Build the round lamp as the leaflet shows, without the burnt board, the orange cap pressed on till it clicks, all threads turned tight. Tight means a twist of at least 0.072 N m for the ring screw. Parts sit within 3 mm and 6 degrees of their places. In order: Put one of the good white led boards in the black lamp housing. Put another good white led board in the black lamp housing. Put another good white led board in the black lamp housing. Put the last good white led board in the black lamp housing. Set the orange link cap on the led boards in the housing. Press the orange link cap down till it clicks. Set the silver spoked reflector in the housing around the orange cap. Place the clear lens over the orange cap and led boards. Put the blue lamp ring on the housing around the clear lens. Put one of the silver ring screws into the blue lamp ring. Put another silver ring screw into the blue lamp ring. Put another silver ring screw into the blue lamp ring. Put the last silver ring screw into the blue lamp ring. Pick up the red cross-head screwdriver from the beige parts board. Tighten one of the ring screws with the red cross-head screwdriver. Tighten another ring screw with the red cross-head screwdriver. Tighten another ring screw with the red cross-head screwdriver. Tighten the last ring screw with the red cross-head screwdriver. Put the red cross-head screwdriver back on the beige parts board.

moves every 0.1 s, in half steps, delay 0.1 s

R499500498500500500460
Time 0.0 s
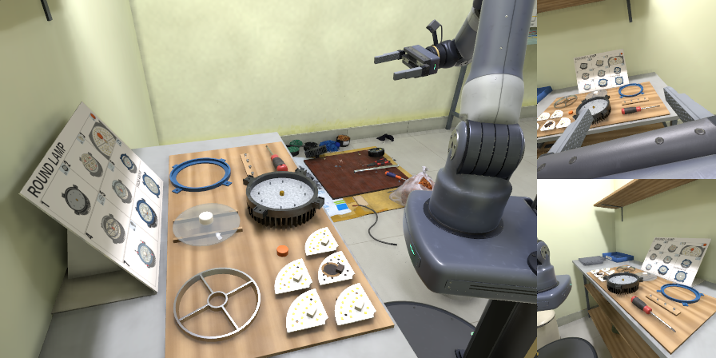C532 R580566500403514481480488597110e620502449

R490506492497498495460
R478516483492492488460
R458532468485486476460
R439548453477482465460
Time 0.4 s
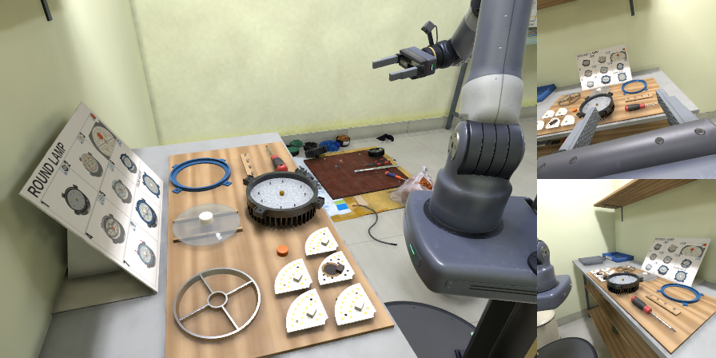C532 R575570496406521475473496596079e617501448

R424558440473480453460
R416566428471478447460
R416568413474478445500
R423566402482482445500
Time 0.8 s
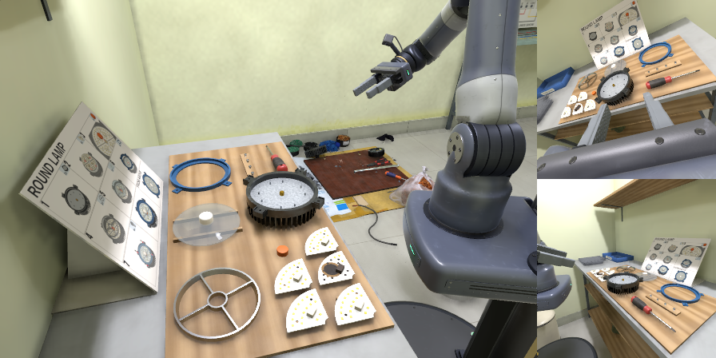C532 R557584481424547454463527589043e606499445

R440558391493484452500
R455550381505482459500
R469542373513482468500
R481534370521480477500
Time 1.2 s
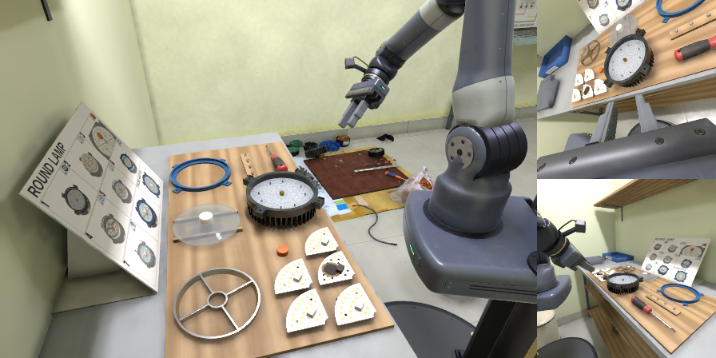C532 R547595455449568447462538584030e599495431

R489530367524478482500
R490528366525478484500
R491528371526478486500
R493526377526476488500
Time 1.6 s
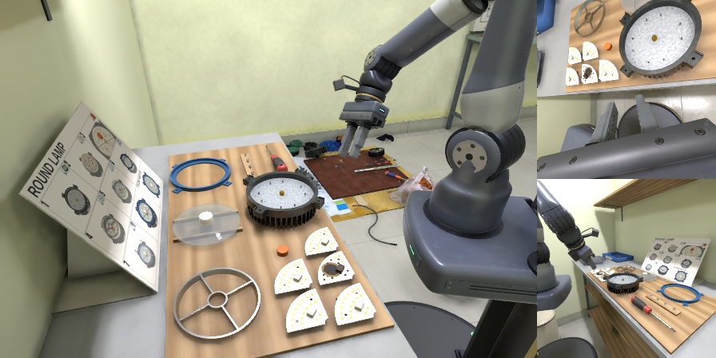C532 R544602427467583455452527584030e605492412

R492524384524478489500
R491522389521478489500
R492520394521478489500
R491522392522478490500
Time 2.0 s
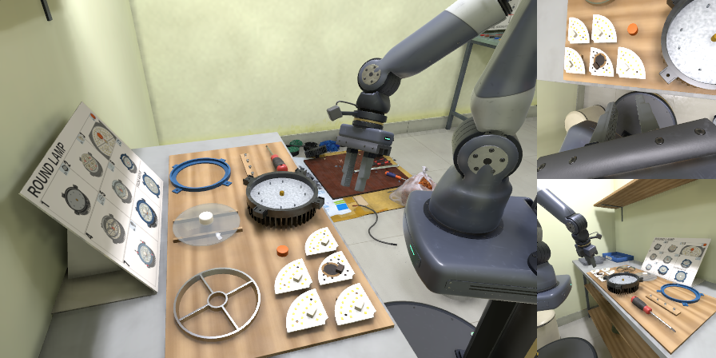C532 R542607402482592467440517578030e611492408

R488522392521476492500
R487522383522474490500
R486522378525472491500
R485524377525472491500
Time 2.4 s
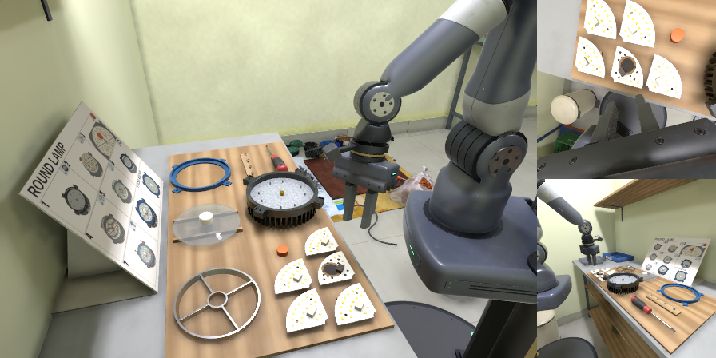C532 R540612377493598482427507568030e599492406

R487524387523474492500
R488522403520478494500
R491522423516482495500
R494520449510488496500
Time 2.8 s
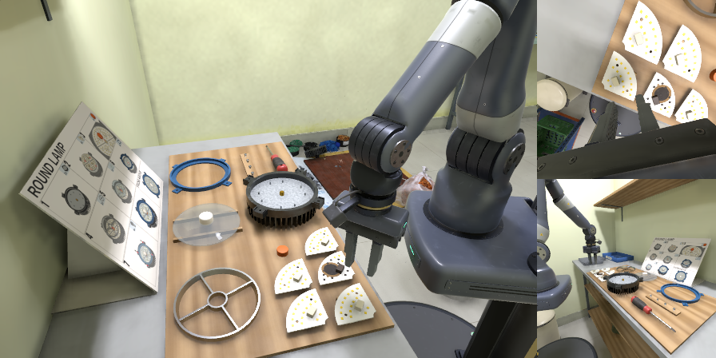C532 R538617355499600498416500555030e585496392

R496518472503492498500
R499512487502496499500
hold
hold
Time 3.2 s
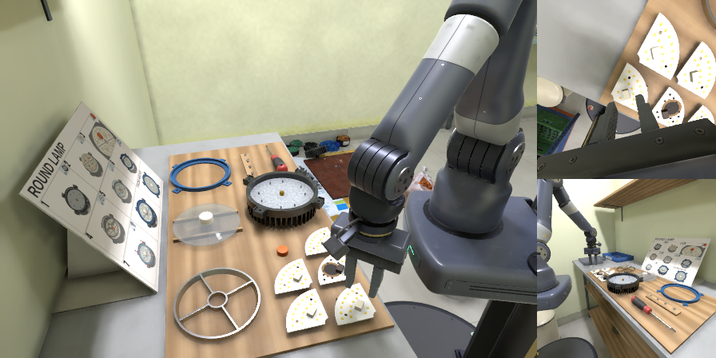C532 R537620351500600501414500552030e581498387

hold
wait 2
R500498504
hold
hold
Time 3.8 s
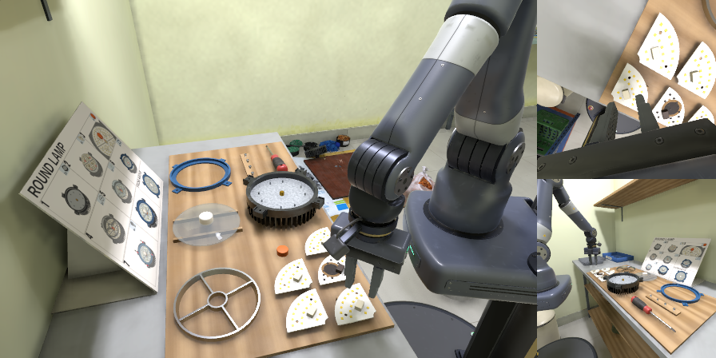C532 R537620351500600500415500552030e582498387

R501498502
hold
R501502502
R501514502
R502526503
R504532502
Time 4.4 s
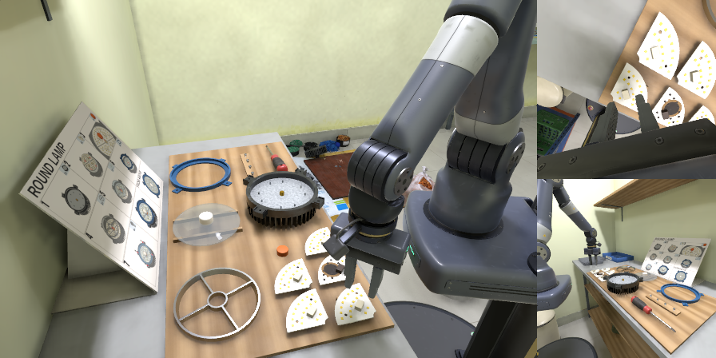C532 R537622351500600500415500552030e580499386

R504536502
R502530503
R502524503
R501520502
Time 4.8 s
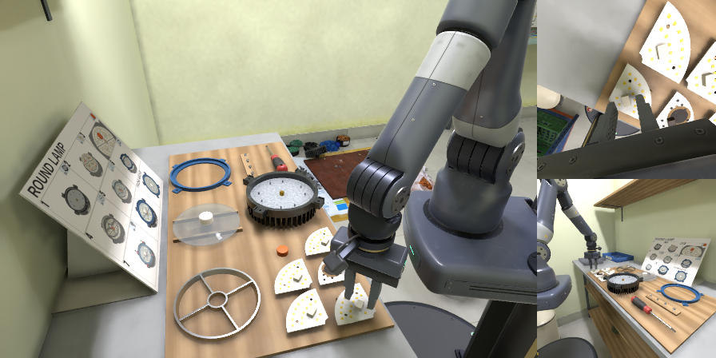C532 R538629351500600500415500552030e576501383

R501516502
hold
hold
R501498502500500500470
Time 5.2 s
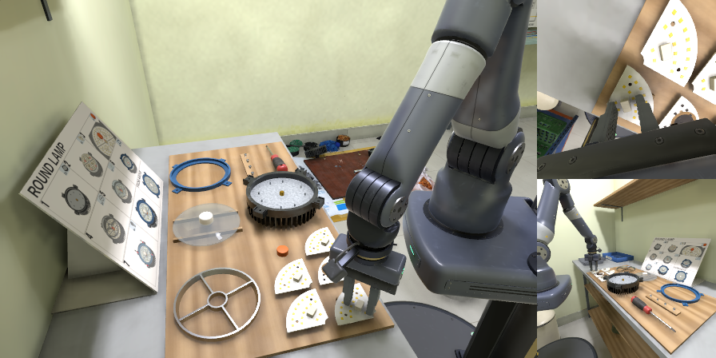C532 R538632351500600500415500552030e574502382

hold
hold
R501500502
hold
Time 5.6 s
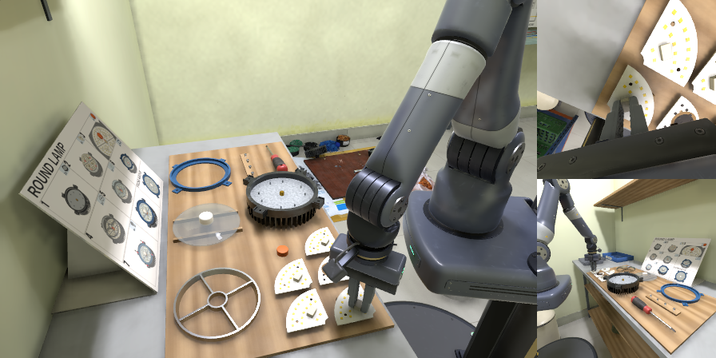C532 R538632351500600500415500552011e574502382

hold
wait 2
R499482506498494501500
R497466514498486501500
R491458534500462500500
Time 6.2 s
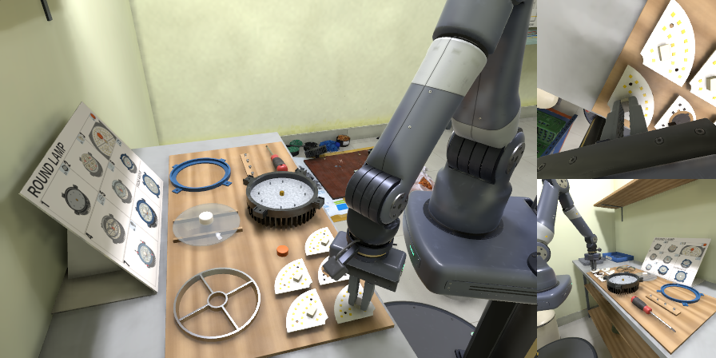C532 R537628353500600500412500548011e577501384

R485462555500438500500
R482470564500424500500
R480478570500418500500
R479484571500418500500
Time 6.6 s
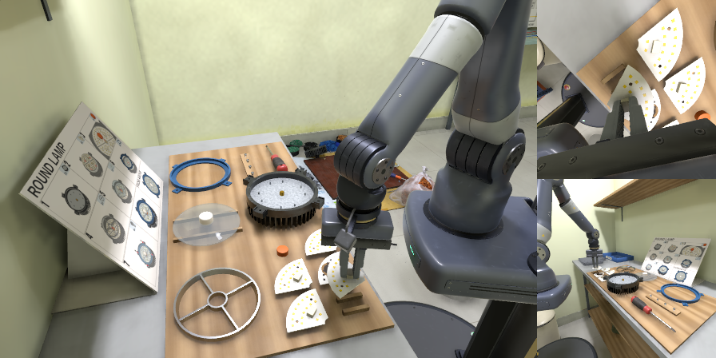C532 R533622365500600500400500497011e580497393

R479488571501416502500
R479490568501416502500
R480490570501416502500
R479490571500416500500
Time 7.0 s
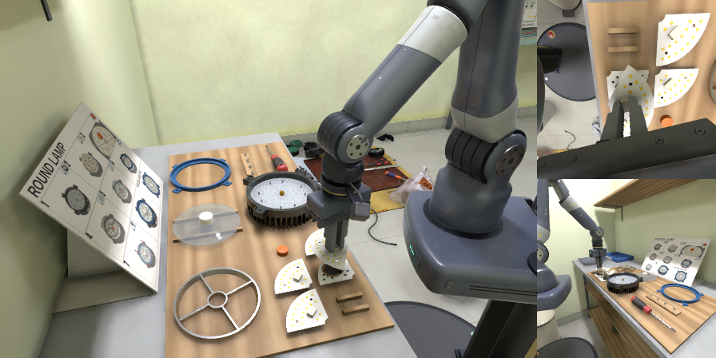C532 R529619380500600500420500440011e581496399

R479490571500414500500
R479490568501416502500
R480490570501416502500
R479490571503416501500
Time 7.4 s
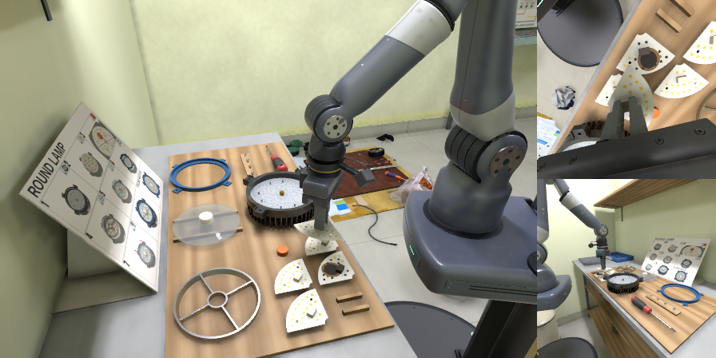C532 R524617395500600499472499404011e581496405

R478492569502416499500
R479492568500416500500
R480492570500416500500
R479492568501418502500
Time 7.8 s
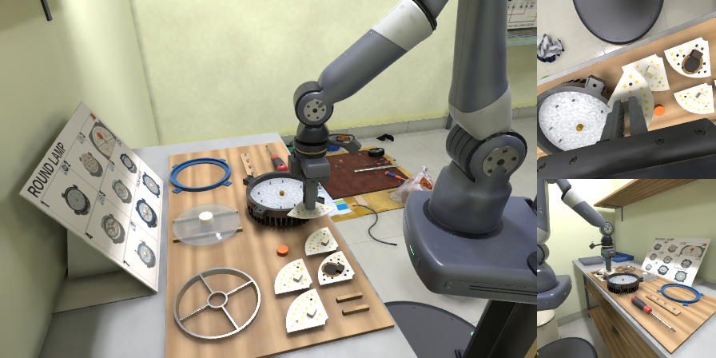C532 R519616410500600499533499406011e579496410

R479492568501418502500
R482496564501424502500
R485500555500434500500
R489506538500454500500
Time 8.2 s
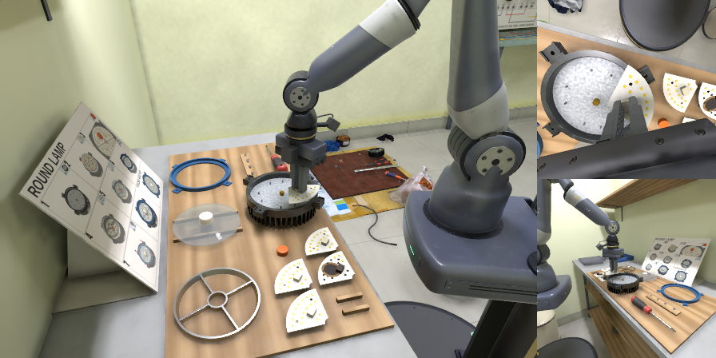C532 R514615424500600499578500437011e576498414

R494510520500472500500
R498506508
hold
R503498501501500502500
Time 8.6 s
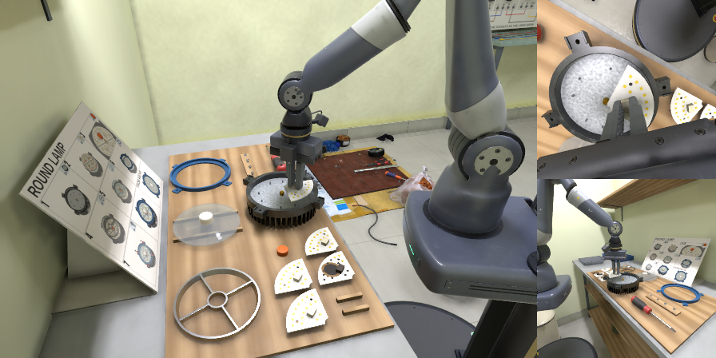C532 R513616427500600500585499447011e574499416

hold
R500500500
R500502500
R500516500500498500500
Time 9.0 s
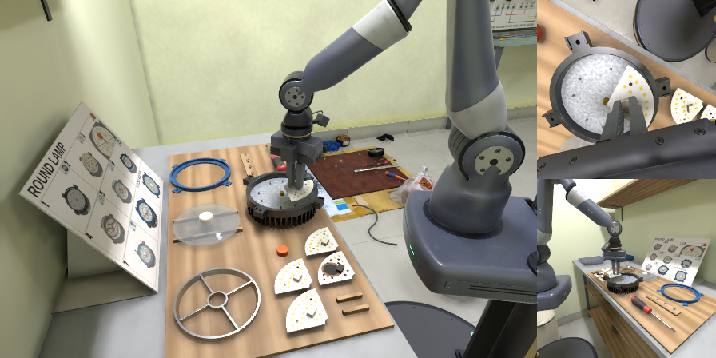C532 R513617426500600500585500448011e574498415

R501530502
R501528502500498500500
R501516502
R503512501
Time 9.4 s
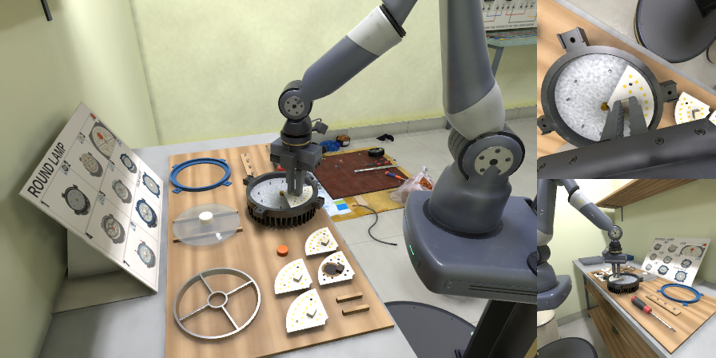C532 R513622427500600500586500449011e570500416

R503510501
R502508499
R500506500
hold
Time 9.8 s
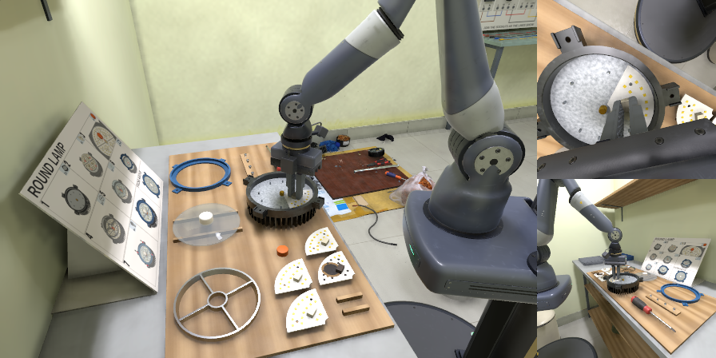C532 R513624426500600500586500449011e569501417

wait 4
R502500499
hold
hold
hold
R503500501500500500512
hold
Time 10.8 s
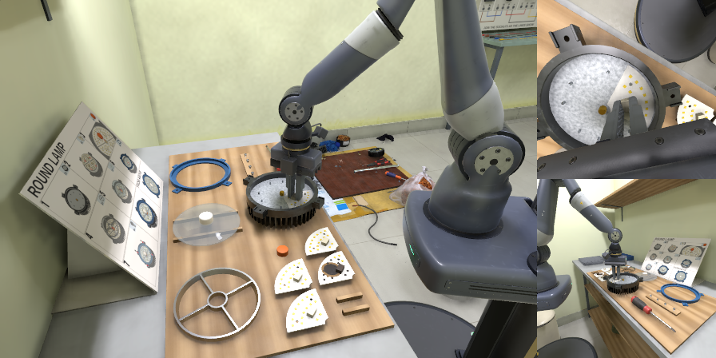C532 R514624426500600500586500449014e568501416

hold
hold
R502488499
R502470499500498500500
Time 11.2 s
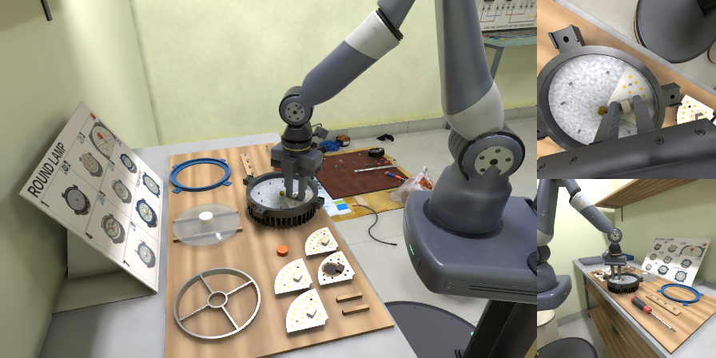C532 R514624426500600500586500449023e569501416

R501456483507486496500
R504452457518464491500
R505462433529444489511
R503480420535432492500
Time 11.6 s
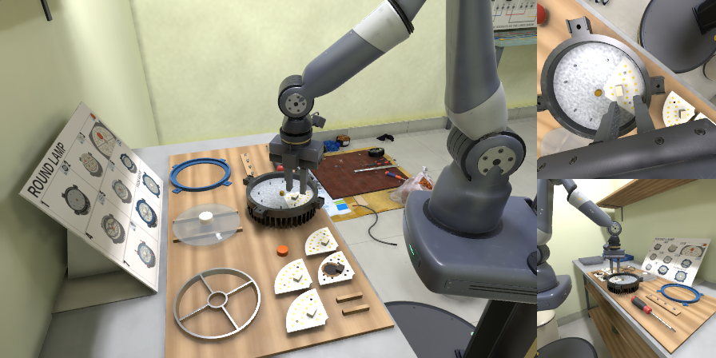C532 R514614418503599513596500471026e574498410

R500498415539428494500
R497508414539426499500
R492512410539426506500
R491512408538426511500
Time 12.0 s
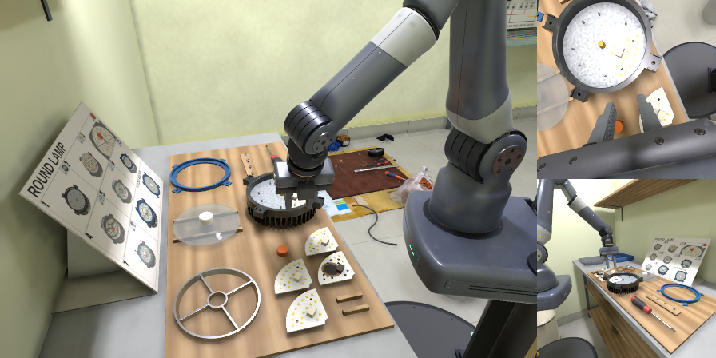C532 R513615398489591540597500526034e574499396

R489512408536426515500
R489514408532428520500
R487514413527434523500
R491512427521444522500
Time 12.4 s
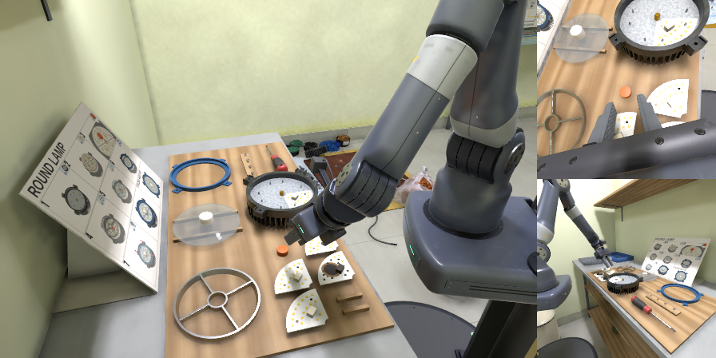C532 R511618378453575546570500571034e574503381

R493514445514458517500
R495514465508474512500
R496512483503486505500
R500506496
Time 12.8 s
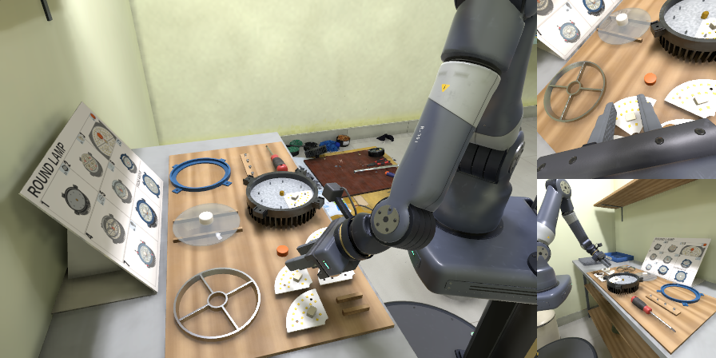C532 R510621369437567539552500585034e574506374

hold
hold
hold
hold
R501512502
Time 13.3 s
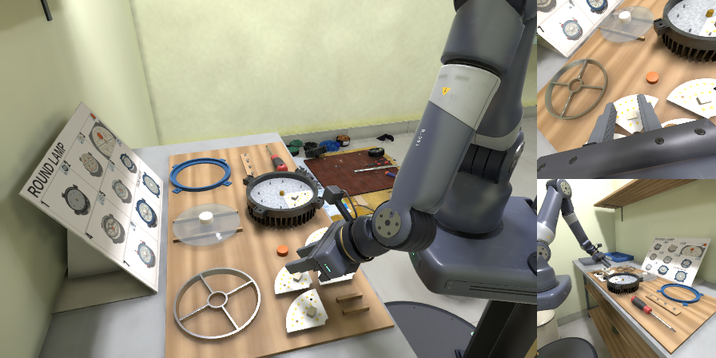C532 R510622369437567539552500585034e573506374

R502524499
R502528499
R501526502
R501524502
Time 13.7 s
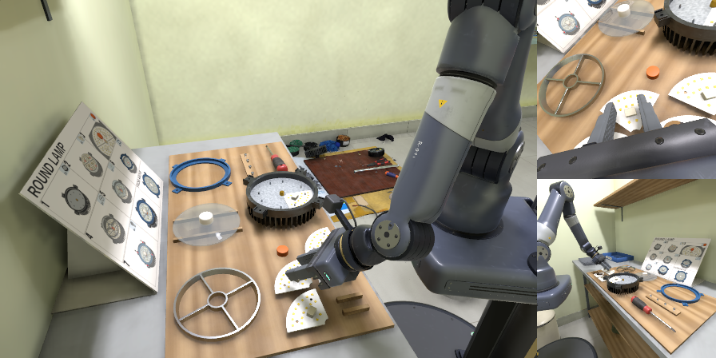C532 R510627369437567539552500585034e570509370

R501518502
R501510502
hold
hold
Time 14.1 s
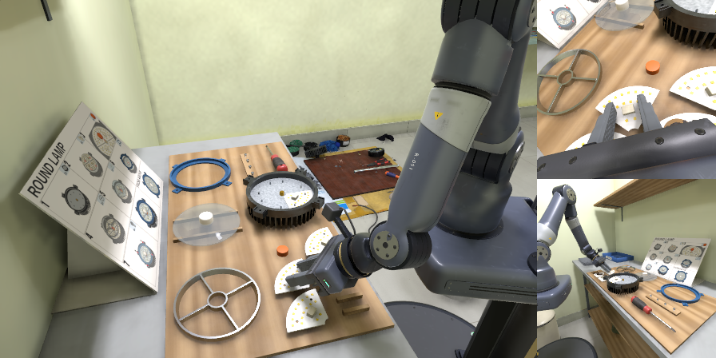C532 R510630369437567539552500585034e568511368

R501498502498498501466
hold
R501498502500500500500
hold
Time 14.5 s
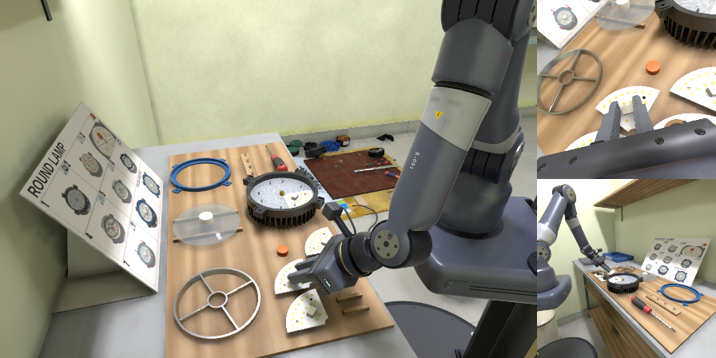C532 R510630369436567538551500586017e569511369

hold
R501500502
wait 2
R500482500
R494462502500498500500
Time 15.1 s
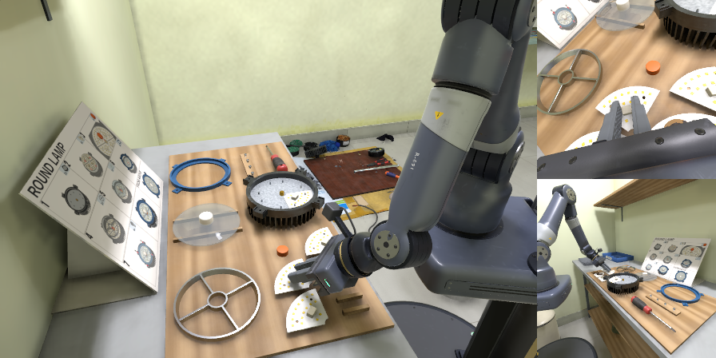C532 R510629369437567538551500586017e569510369

R472446504498488497500
R446444508495476492500
R417466519492458488500
R398492530490442488500
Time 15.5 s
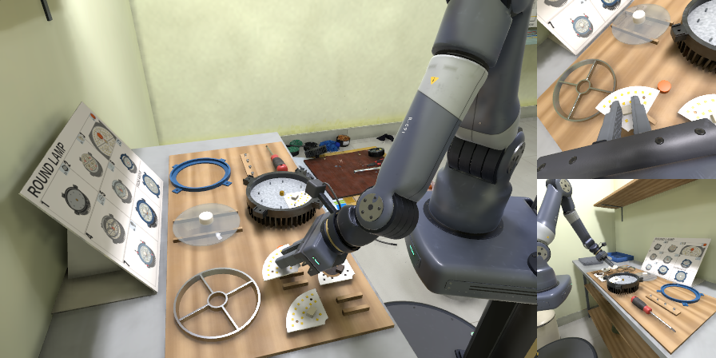C532 R499619370435572524535500594017e572503382

R410506541492440488500
R433504547495444489500
R455500548497450492500
R471498547498454497500
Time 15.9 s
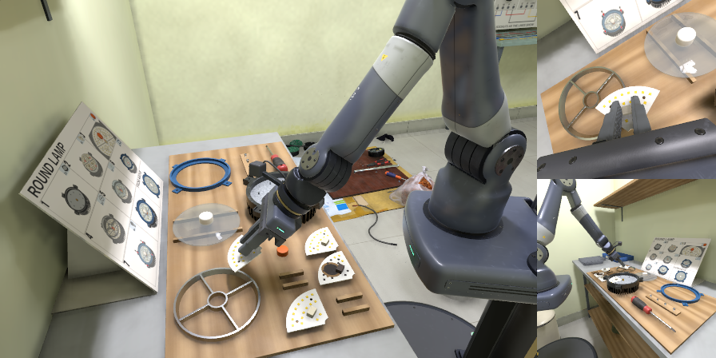C532 R483620379437578494495503600017e565503396

R477490550498456501500
R482484554499458506500
R493480564498454508500
R505478575498448511500
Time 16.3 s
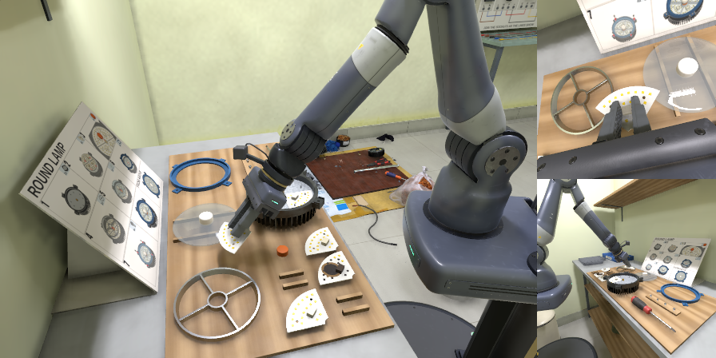C532 R479618391441576472461504592017e563503409

R528474589498442511500
R553474599496438512500
R571478592495444510500
R574486579495452508500
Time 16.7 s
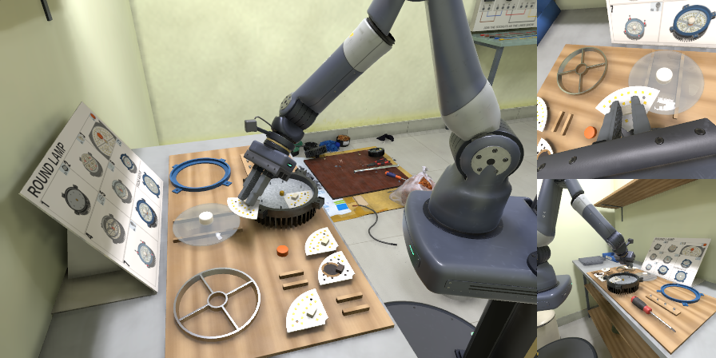C532 R489612412452570447426501568017e566504425

R566500560496464505500
R550516542495476503500
R530524521497486502500
R512524507
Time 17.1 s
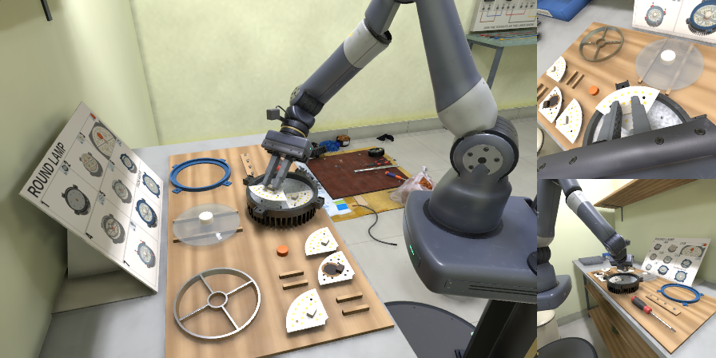C532 R500614422461566436414500552017e566506434

R504516500
R502506499
hold
hold
hold
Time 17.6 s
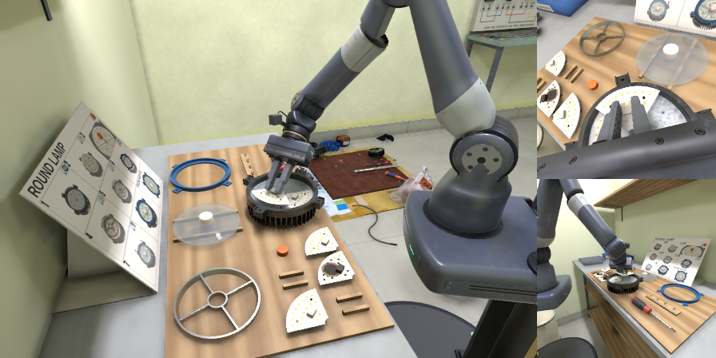C532 R500617422462567436414500551017e564507435

R500510500499500498500
R502520499
R502518499
R502512499
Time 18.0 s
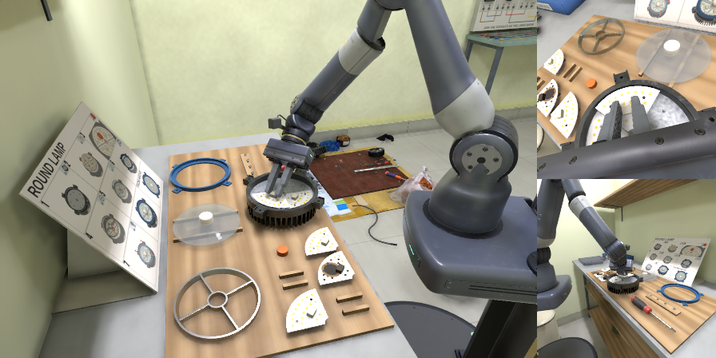C532 R500620421462567436414501551017e562509436

R500510500
R500510500
R500508500
R500508500
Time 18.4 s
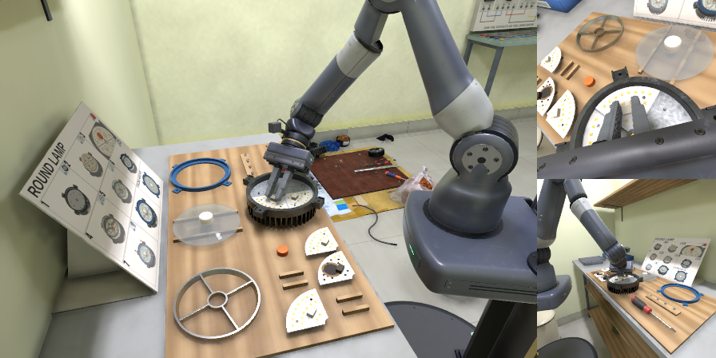C532 R500622421462567436414501551017e561510437

hold
R500500500500500500500
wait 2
R502500499500500500512
hold
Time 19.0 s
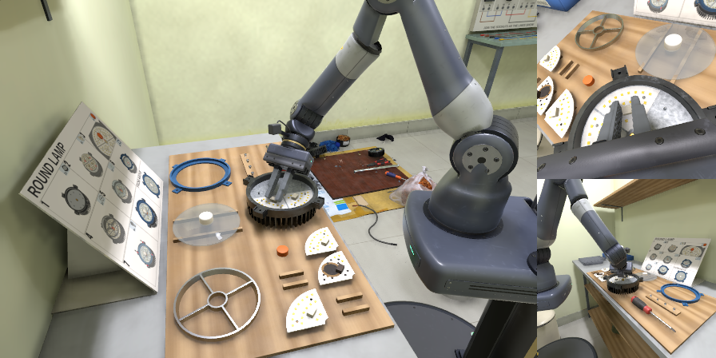C532 R500623421462567436414501551017e560510437

hold
hold
R500490500
R499476498
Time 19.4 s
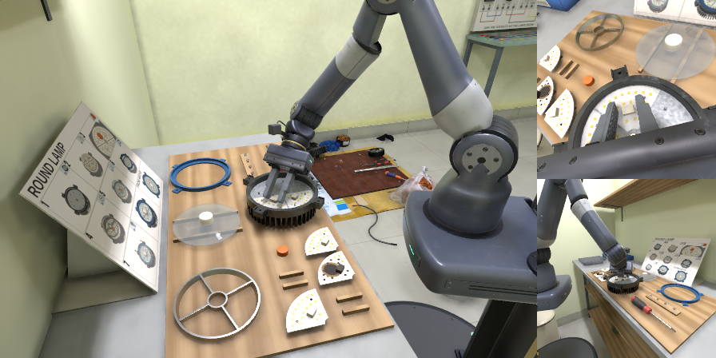C532 R500623421463567436414501551029e561510437

R494462480
R486456452499498506500
R482464419497498507500
R480478394495500508500
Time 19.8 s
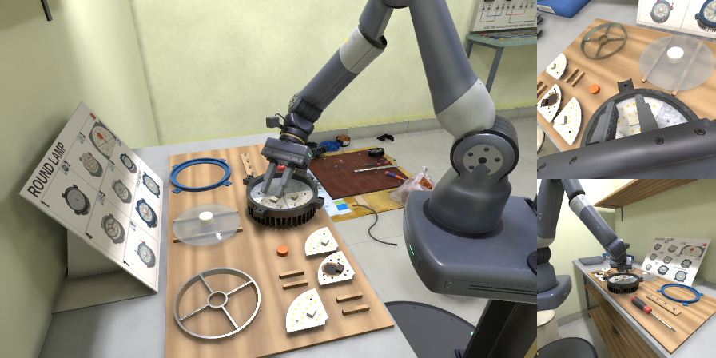C532 R498615414462566435414499550029e564506430

R485490379495500508500
R493496374495500508500
R504500376
R517502378
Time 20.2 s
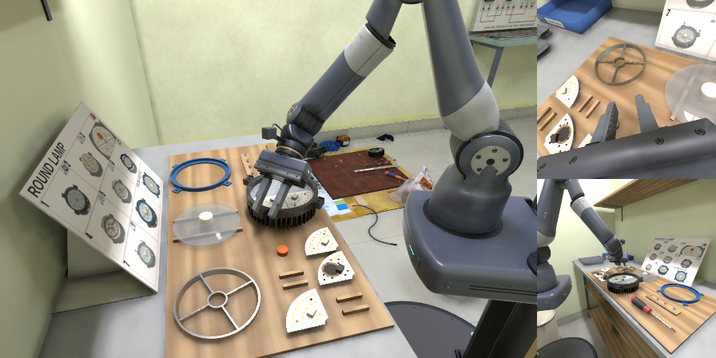C532 R495613388459562433414497551029e563504417

R530506379
R542510383499502498500
R552514396501502494500
R559516410503500493500
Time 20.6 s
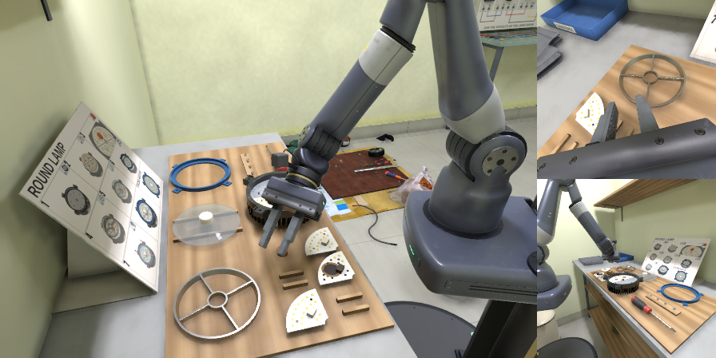C532 R502615362458562434414498551029e565502404

R557518430504500495500
R550518449504500495500
R538520466504500495500
R523520483
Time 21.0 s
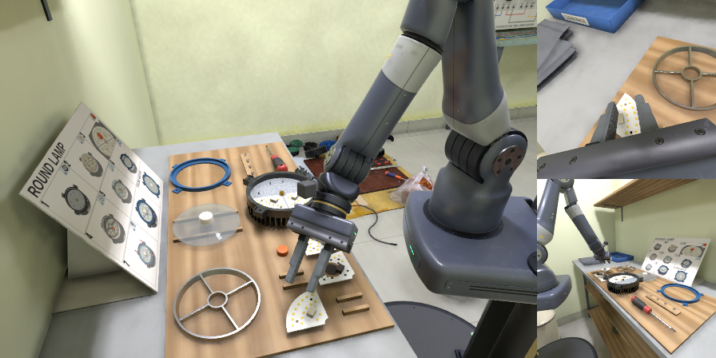C532 R514619348461566436414499552029e568502396

R508514495
R503506501
hold
hold
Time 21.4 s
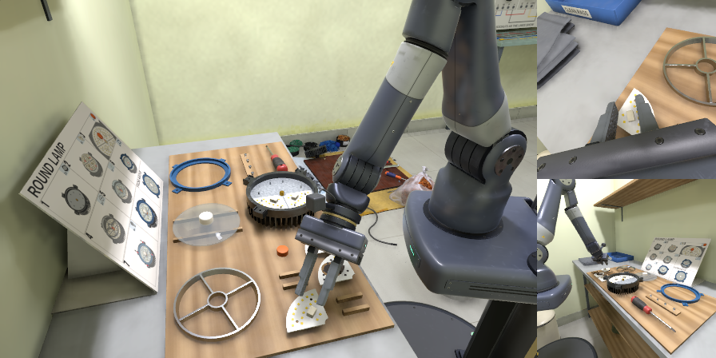C532 R515622347461567436414500552029e566503394

R503512501
R504524500
R503530498
R503528501
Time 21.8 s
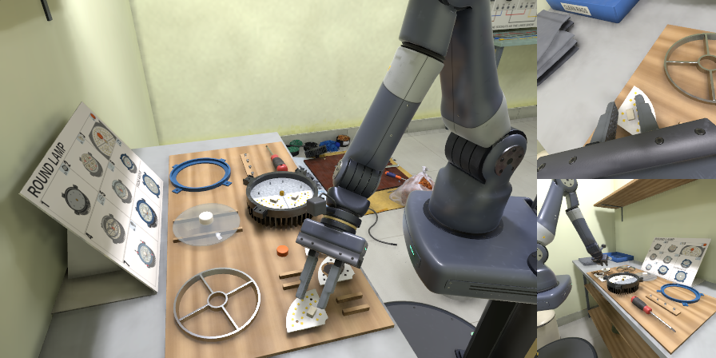C532 R516625346461567436414500552029e562506393

R501524502
R501518502
hold
R501502502
